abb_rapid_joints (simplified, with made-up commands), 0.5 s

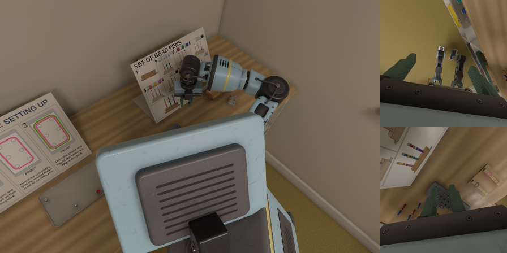R joints 107 130 -69 120 -77 91 -106, 201 -597 915, 1 0 -100, -99 -15 0, 25. L joints 151 38 -78 124 125 -100 92, 339 135 1044, 0 0 -100, 0 -100 0, 110. Torso joints 309. Base. Camera 217 66 1741, -4 -55 -83, -100 -5 8
T_ROB_R: MoveAbsJ [106.7,129.7,-69.1,119.7,-77.1,91.2,-106.4], v10, fine, tool0;
T_ROB_R: g_MoveTo 24.8;
T_ROB_L: MoveAbsJ [151.4,38.3,-78.0,124.2,125.4,-100.3,91.6], v10, fine, tool0;
T_ROB_L: g_MoveTo 110.0;
Set_torso [309.5];
Set_base [0.0,0.0,0.0];

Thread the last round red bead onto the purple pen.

T_ROB_R: MoveAbsJ [103.1,115.4,-63.7,129.9,-78.7,90.1,-91.3], v300, fine, tool0;
T_ROB_L: MoveAbsJ [151.5,38.2,-77.9,124.1,125.5,-100.4,91.6], v10, fine, tool0;
Set_torso [308.6];
